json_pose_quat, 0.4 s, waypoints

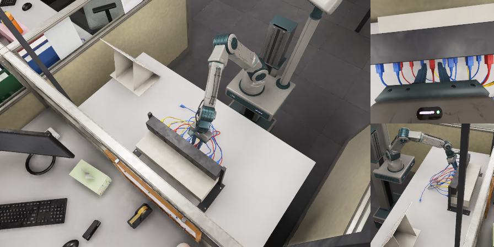R 660 10 201, 37 0 -93, -1 -100 -1, 28. Base. Camera 1088 347 1431, -35 -33 -88, -63 77 -4
{"arm": {"position": [0.660, 0.010, 0.201], "rotation": [0.002, -0.982, 0.008, -0.189], "gripper": 0.028}, "base": [0.000, 0.000, 0.000]}

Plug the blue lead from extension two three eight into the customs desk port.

{"arm": {"position": [0.651, 0.010, 0.208], "rotation": [0.003, -0.982, 0.004, -0.190]}}
